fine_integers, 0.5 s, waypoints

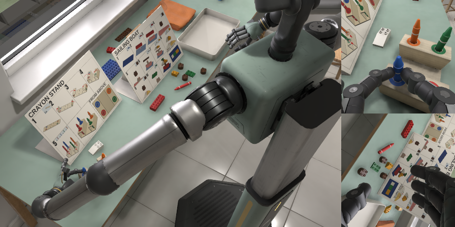R 459 -301 263, 34 69 -64, 14 64 75, 56, tips 0 -48 145, 23 26 146, 0 26 147, -23 27 147. L 377 554 78, 42 -77 -48, -88 -47 -2, 6, tips 0 12 145, 23 -84 142, 0 -12 147, -23 -85 141. Base. Camera -328 697 1336, 47 -39 -79, -60 -80 3
45851,-30083,26299,3882,26063,11660,5617,0,-4782,14507,2303,2575,14635,0,2605,14669,-2303,2660,14686,37726,55359,7812,19941,-12136,11928,635,0,1234,14532,2303,-8429,14208,0,-1171,14654,-2303,-8456,14145,0,0,0

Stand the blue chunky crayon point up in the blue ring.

45810,-30110,26307,3884,26055,11675,5602,0,-4779,14503,2303,2585,14583,0,2645,14687,-2303,2635,14705,37709,55327,7832,19956,-12142,11916,833,0,1335,14531,2303,-8423,14213,0,-1282,14658,-2303,-8461,14140,-1,1,-2
